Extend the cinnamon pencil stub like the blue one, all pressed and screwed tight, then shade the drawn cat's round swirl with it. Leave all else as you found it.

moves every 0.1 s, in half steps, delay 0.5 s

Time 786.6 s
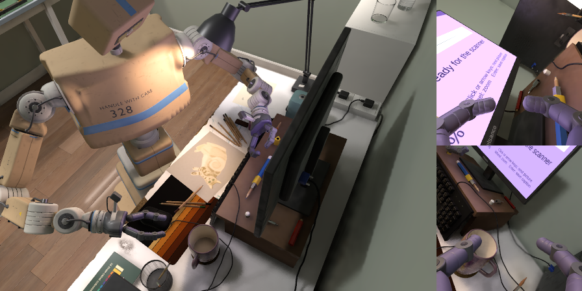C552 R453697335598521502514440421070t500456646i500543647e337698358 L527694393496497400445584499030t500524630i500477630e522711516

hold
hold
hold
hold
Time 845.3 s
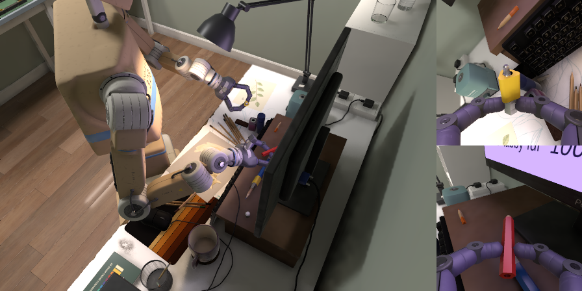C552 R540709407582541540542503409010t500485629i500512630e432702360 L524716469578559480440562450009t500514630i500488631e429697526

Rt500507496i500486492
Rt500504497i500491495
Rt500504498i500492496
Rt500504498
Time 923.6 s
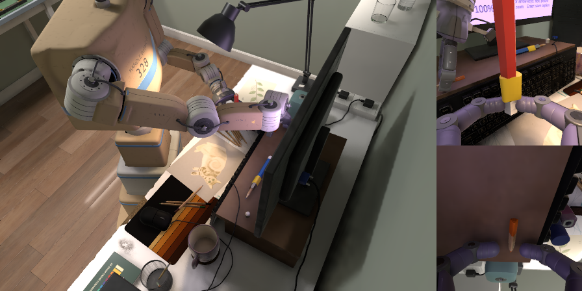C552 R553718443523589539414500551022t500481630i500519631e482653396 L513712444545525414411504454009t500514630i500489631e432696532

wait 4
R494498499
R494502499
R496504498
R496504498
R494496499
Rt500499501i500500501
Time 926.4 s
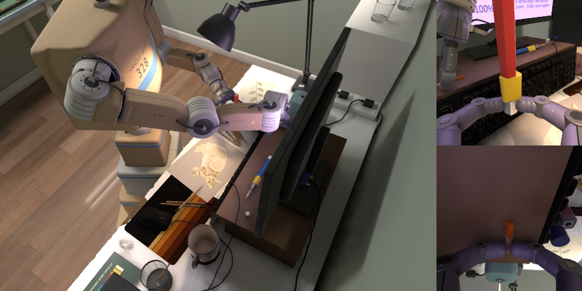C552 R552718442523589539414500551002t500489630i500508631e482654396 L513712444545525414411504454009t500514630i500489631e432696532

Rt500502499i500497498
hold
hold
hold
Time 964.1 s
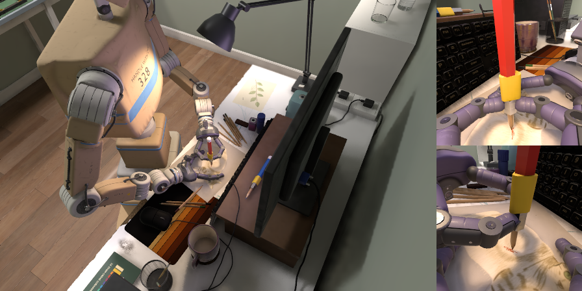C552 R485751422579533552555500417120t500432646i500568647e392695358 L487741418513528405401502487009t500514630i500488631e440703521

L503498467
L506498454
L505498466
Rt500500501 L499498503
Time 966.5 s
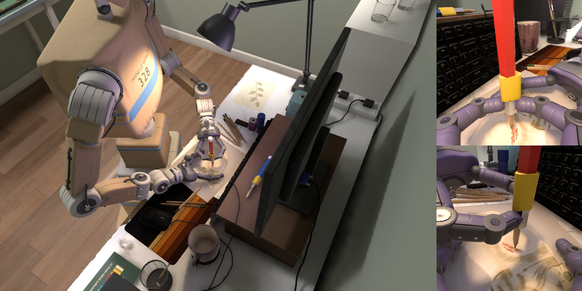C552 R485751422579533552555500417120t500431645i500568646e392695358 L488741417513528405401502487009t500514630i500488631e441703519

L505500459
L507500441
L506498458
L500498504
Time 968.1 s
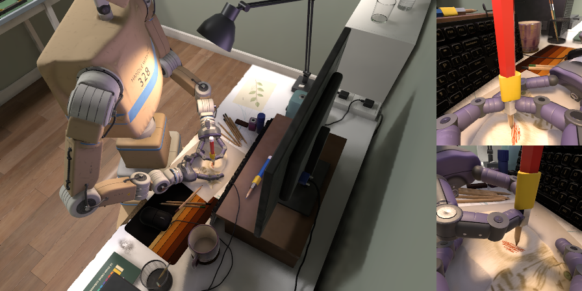C552 R485751422579533552555500416120t500432646i500568647e392695358 L489741417513528405401502487009t500514630i500488631e441703519

L505498456
L508498435
Ri500500501 L506498454
Ri500500501 L500498500
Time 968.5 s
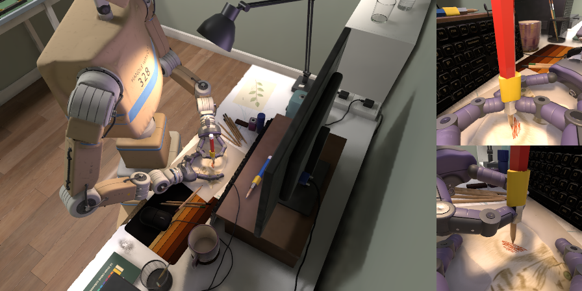C552 R485751422579533552555500416120t500432646i500568647e392695359 L488741423513529405401502487009t500514630i500488631e439703523

L495498544
L490498563
L491498553
L495498529
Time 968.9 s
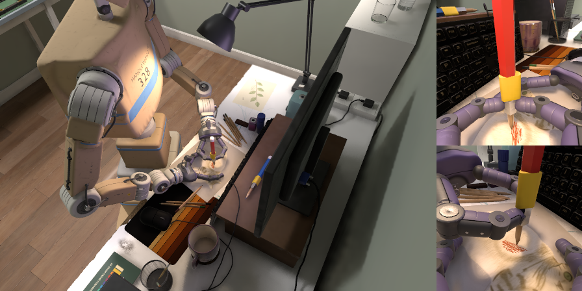C552 R485751422579533552555500417120t500431646i500568646e392695358 L489741417513529405401502487009t500514630i500488631e442702519

L498498511
hold
hold
L500498500
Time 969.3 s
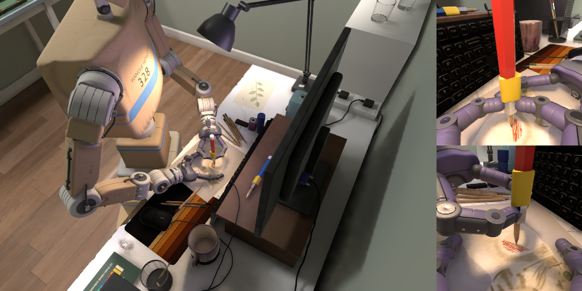C552 R485751422579533552555500416120t500432646i500568647e392695359 L489741422513529405401502487009t500514630i500488631e440703522

L503500482
L505500456
Ri500499500 L507500441
Rt500499500 L509498444
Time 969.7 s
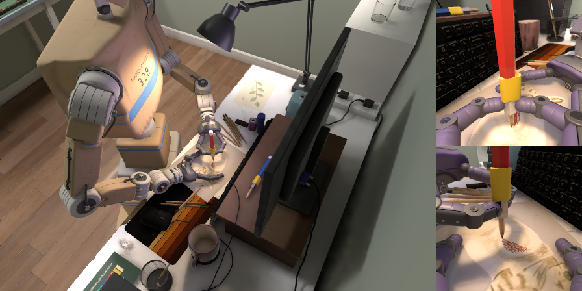C552 R485751422579533552555500416120t500432646i500568647e392695359 L488740425513529405401502487009t500514630i500488631e439704525

L504498483
L496498531
L492498565
Rt500501500 L492498569
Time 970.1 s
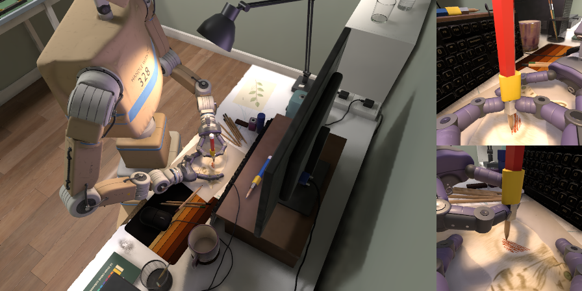C552 R485751422579533552555500416120t500432646i500568647e392695359 L489741421513528405401502487009t500514630i500488631e440703522

L497498528
L503498475
L506498439
Ri500500501 L507498434
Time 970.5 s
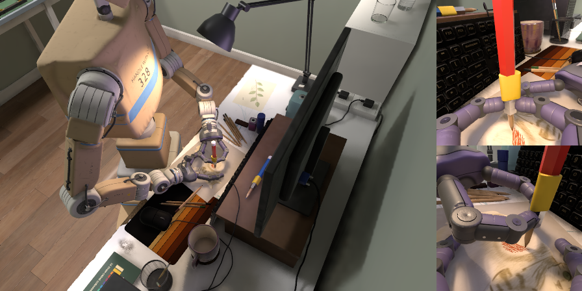C552 R485751422579533552555500416120t500431646i500567647e392695359 L490741417513529405401502487009t500514630i500488631e442702518

Rt500500501 L504498476
L498496530
L491498568
L490498570
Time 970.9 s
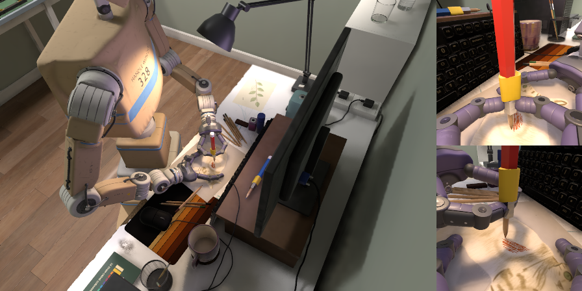C552 R485751422579533552555500416120t500432646i500568646e392695358 L489741422513529405401502487009t500514630i500488631e440703522

Rt500502500i500498500 L497498528t500478482i500534469
R498504501t500505501i500492502 L503498472
Rt500509502i500486503 L508500438
R497506499t500509502i500485503 L509500432
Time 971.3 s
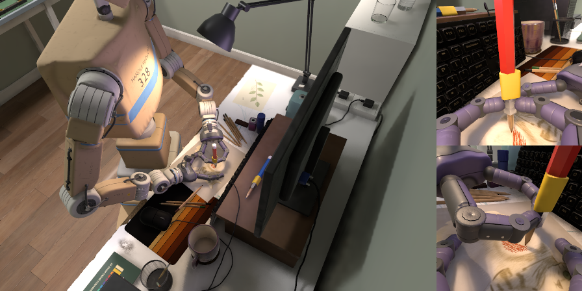C552 R485751422579533552555500416120t500431646i500568647e392695359 L490741417513529405401502487009t500514630i500488631e442702518

Rt500507501i500491501 L504500476
Rt500504500i500496500 L496498531
Rt500502500i500499500 L489498569
Rt500502500i500499500 L490500573
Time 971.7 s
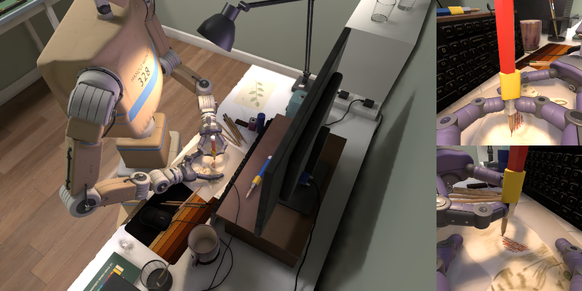C552 R485751422579533552555500417119t500432646i500568647e392695358 L489741422513529405401502487009t500514630i500488631e441703522

Ri500499500 L497498528
L503498475
Ri500499500 L508498438
Ri500499500 L507498434
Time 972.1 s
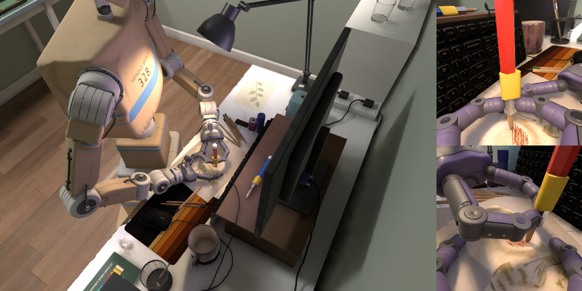C552 R485751422579533552555500417108t500436647i500561648e392695359 L491741417513529405401502487009t500514630i500488631e443702518

R497506499t500501500 L504498476
L496498531
Rt500501500i500500499 L491498568
L490500573
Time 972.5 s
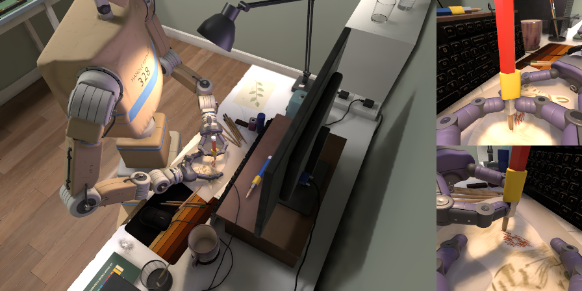C552 R485751422579533552555500417108t500437647i500562648e392695359 L490741422513529405401502487009t500514630i500488631e441703522

L496498531
Rt500501500i500499500 L503498475
L508498438
L507498434
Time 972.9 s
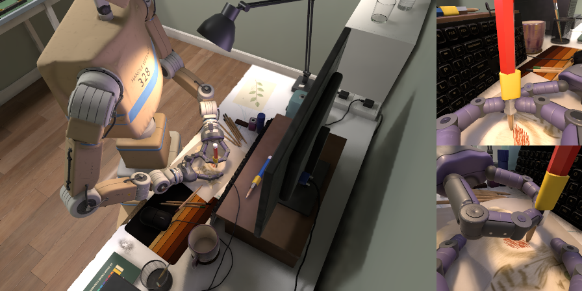C552 R485751422579533552555500416109t500436647i500562647e392695359 L491741417513529405401502487009t500514630i500488631e443702518

Rt500502500 L503498475
L495498529
L491498568
L490500573
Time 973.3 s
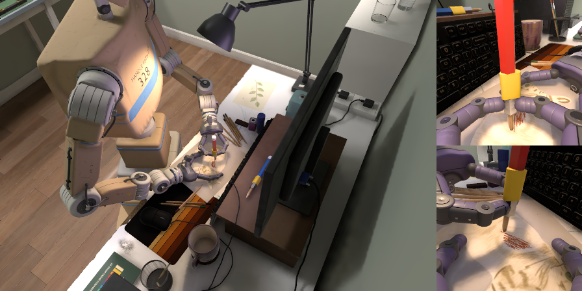C552 R485751422579533552555500417110t500437646i500563646e392695359 L490741423513529405401502487009t500514630i500488631e441703522

L496498531
L503498475
L507498436
L508498431
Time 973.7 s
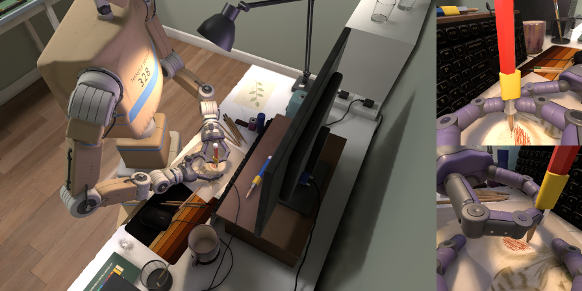C552 R485751422579533552555500416110t500436646i500563646e392695359 L491741417513529405401502487009t500514630i500488631e443702517

L503498475
L496498531
L491498568
L490498570
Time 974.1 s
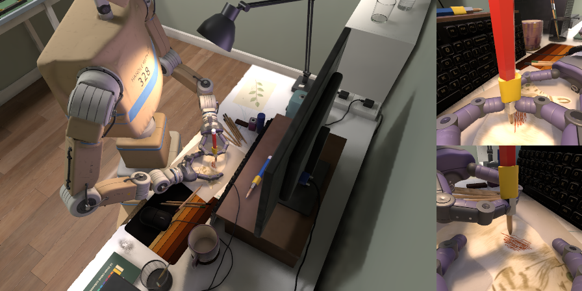C552 R485751422579533552555500416110t500437646i500564646e392695359 L491741423513529405401502487009t500514630i500488631e441703522

L495498529
L503498475
L507498436
L509498432
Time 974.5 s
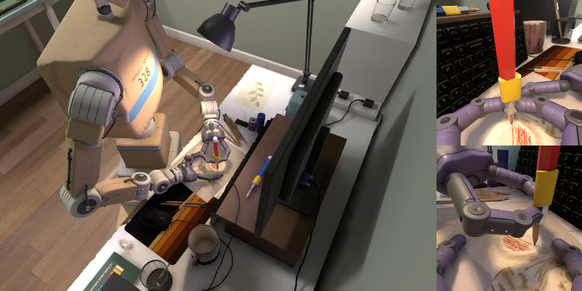C552 R485751422579533552555500416110t500436646i500563646e392695359 L492741417513529405401502487009t500514630i500488631e443702518

L504498476
L494498532
L488498567
L489498571
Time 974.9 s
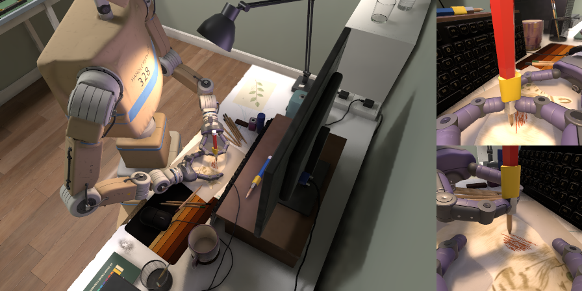C552 R485751422579533552555500416110t500437646i500564646e392695359 L491741423513529405401502487009t500514630i500488631e442703521

L497498528
L503498475
L508498438
L507498434
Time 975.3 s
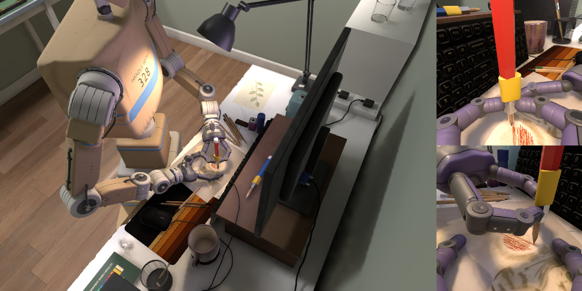C552 R485751422579533552555500416110t500436646i500563646e392695359 L492741417513529405401502487009t500514630i500488631e444702517

L502498477
L495498529
L492498565
L490498570
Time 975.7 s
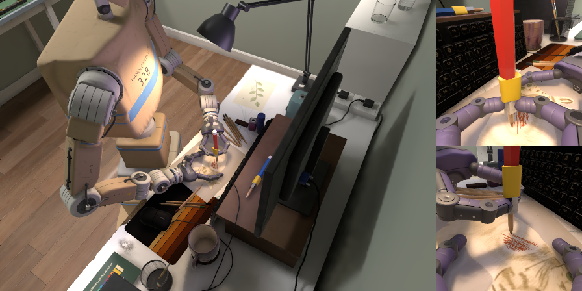C552 R485751422579533552555500416110t500437646i500564646e392695359 L492741423513529405401502487009t500514630i500488631e442703521

L495498529
L503498475
L509498440
L508498435
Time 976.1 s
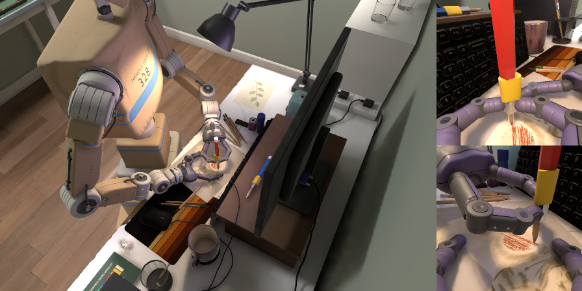C552 R485751422579533552555500416110t500436646i500563646e392695359 L492741417513529405401502487009t500514630i500488631e444702517

L503498475
L496498524
L491498556
L490498563
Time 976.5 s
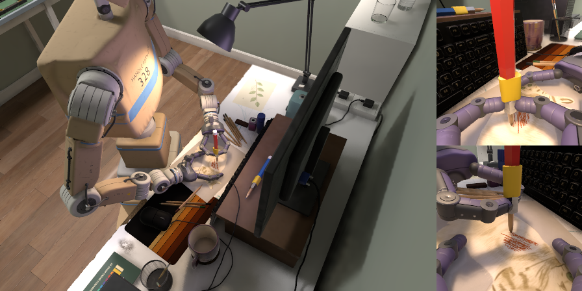C552 R485751422579533552555500416110t500437646i500564646e392695359 L492741423513529405401502487009t500514630i500488631e442703521

L494498542
L497498521
hold
hold
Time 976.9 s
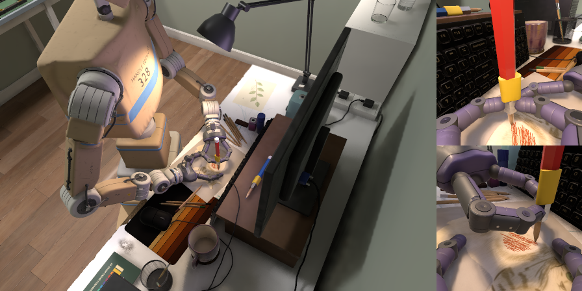C552 R485751422579533552555500416111t500436646i500563646e392695359 L493741417513529405401502487009t500514630i500488631e444701516

hold
L499498491
L503498467
L507498448t500478483i500534468
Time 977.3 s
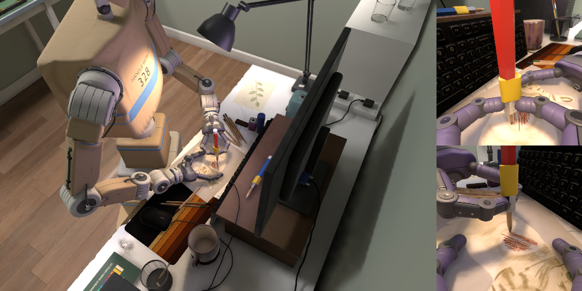C552 R485751422579533552555500416111t500437646i500564646e392695359 L492741425513529405401502487009t500514630i500488631e441703523

L507498441
L504498462
L496498509
L495498551
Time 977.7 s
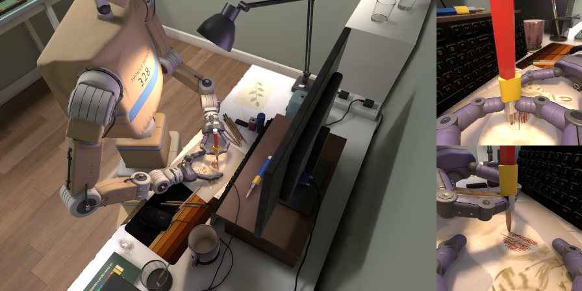C552 R485751422579533552555500416111t500437646i500564646e392695359 L492741425513529405401502487009t500514630i500488631e441703523

L491498568
L492498550
L499498503
L505498456
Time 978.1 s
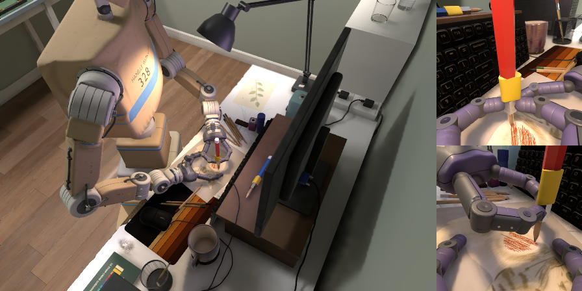C552 R485751422579533552555500416111t500437646i500564646e392695359 L493741415513529405401502487009t500514630i500488631e445701515

L508498435
L504498455
L498498504
L494498546
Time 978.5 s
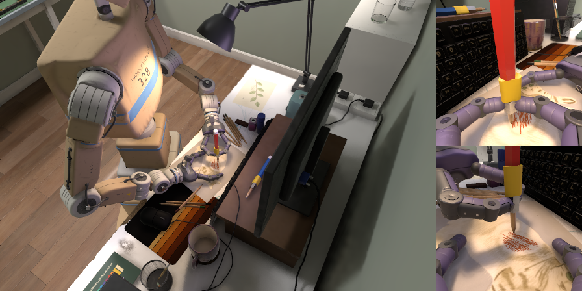C552 R485751422579533552555500416111t500437646i500564646e392695359 L492741425513529405401502487009t500514630i500488631e442703522

L492498565
L494498549
L497498502
L505498459
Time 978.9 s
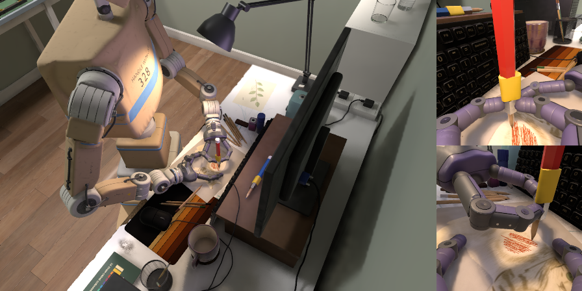C552 R485751422579533552555500416111t500437646i500564646e392695359 L494741415513529405401502487009t500514630i500488631e446701515

Ri500497501 L509498440
L505498456
L499498503
L493498545
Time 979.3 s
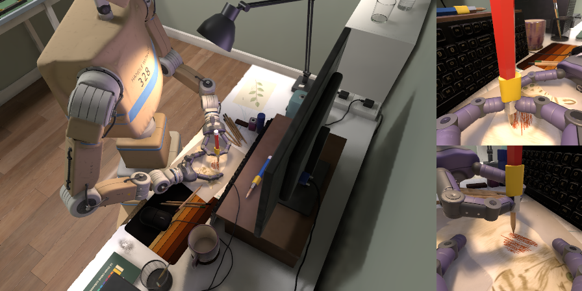C552 R485751422579533552555500416111t500437646i500564646e392695359 L493741425513529405401502487009t500514630i500488631e442703522

L490498563
L492498548
L498498501
L506498461
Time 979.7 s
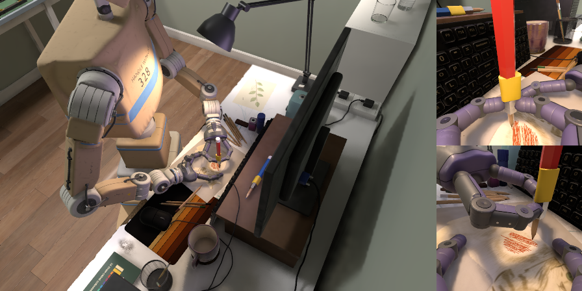C552 R485751422579533552555500416111t500436646i500564646e392695359 L494741416513529405401502487009t500514630i500488631e446701515

L508498442
L505498459
L499498503
L494498542
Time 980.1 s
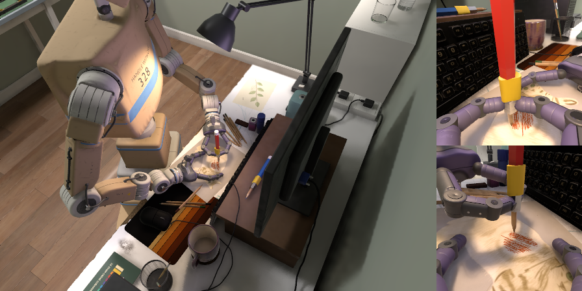C552 R485751422579533552555500416111t500437646i500564646e392695359 L493741425513529405401502487009t500514630i500488631e442703522

L490498559
L493498545
L498498501
L505498463
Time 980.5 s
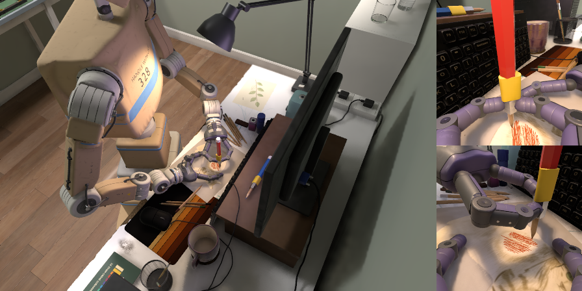C552 R485751422579533552555500416111t500437646i500564646e392695359 L494741416513529405401502487009t500514630i500488631e446700515

L506498446
L505498459
L498498501
L494498539
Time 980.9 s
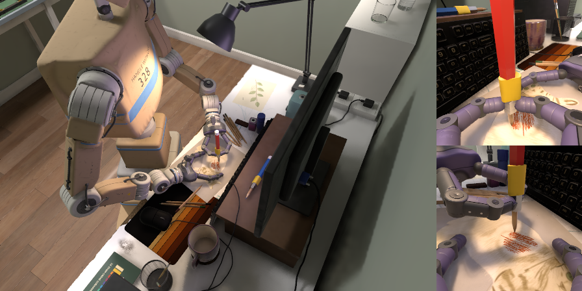C552 R485751422579533552555500416111t500437646i500564646e392695359 L493741425513529405401502487009t500514630i500488631e443702521

L492498555
L495498541
L498498501
L503498467
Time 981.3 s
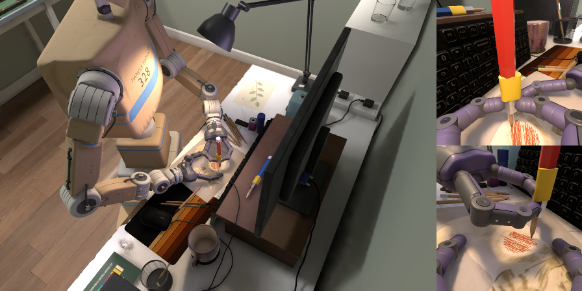C552 R485751422579533552555500416111t500437646i500564646e392695359 L495741416513529405401502487009t500514630i500488631e446700515

L506498451
L505498463
L498498501
L497498535
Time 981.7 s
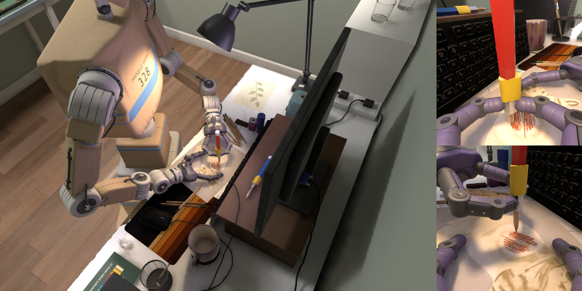C552 R485751422579533552555500416111t500437646i500564646e392695359 L494741424513529405401502487009t500514630i500488631e443702521

L495498551
L493498538
L498498501
L503498472
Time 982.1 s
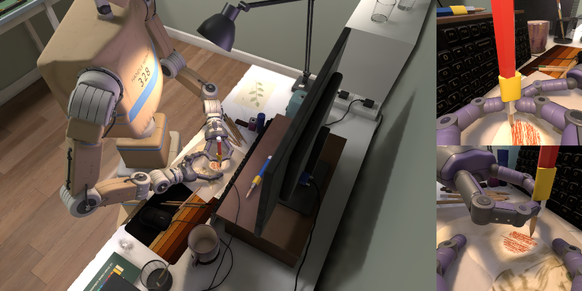C552 R485751422579533552555500416111t500437646i500564646e392695359 L495741417513529405401502487009t500514630i500488631e446700515

L505498456
L503498467
L500498500
L498498530
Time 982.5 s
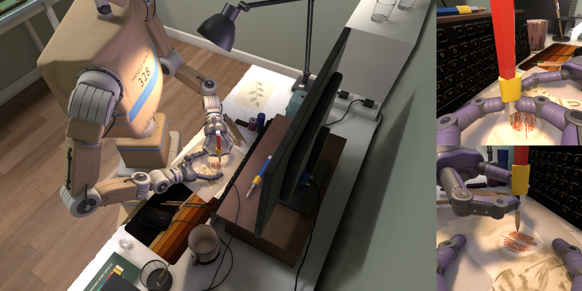C552 R485751422579533552555500416111t500437646i500564646e392695359 L494741424513529405401502487009t500514630i500488631e444702521

L495498544
L493498533
L498498504
L504498476
